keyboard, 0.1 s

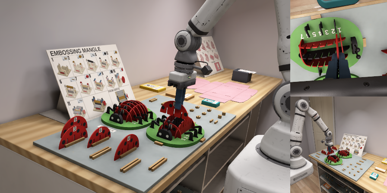R 148 322 1020, -1 100 0, -60 -1 -80, 2. Base. Camera 459, 3 28 96, 100 -10 0

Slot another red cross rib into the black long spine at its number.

> f3 w2 q1 x2
